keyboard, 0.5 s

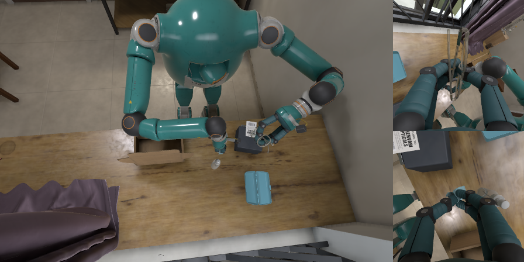R 156 858 235, 26 97 -1, -20 4 -98, 0, tips 0 -9 145, 12 3 146, -12 1 146. L 240 635 199, -73 48 -48, -68 -60 43, 0, tips 0 3 143, 12 -4 146, -12 -5 145. Base. Camera 1354, 5 94 33, 100 -5 0

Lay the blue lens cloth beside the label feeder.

R> d2 f12 k1 q5 j6 L> r1 middle 0 2 0
